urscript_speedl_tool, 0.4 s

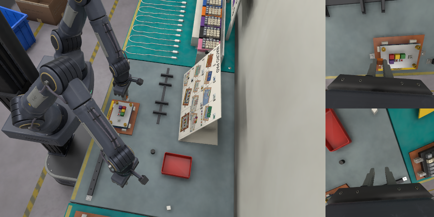R -117 985 290, 0 100 0, -49 0 -87, 30. L -166 1025 713, 0 100 1, -30 1 -95, 17. Base. Camera 1912, 2 85 53, 100 -2 0

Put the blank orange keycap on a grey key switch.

speedl(in_tool([0.000, 0.001, 0.000, 0.00, 0.00, 0.00]), a=5) # right
rq_move(185) # right
speedl(in_tool([-0.022, 0.175, 0.012, 0.00, 0.01, -0.31]), a=5) # left
rq_move(226) # left
set_base([0.000, 0.000, 0.000])
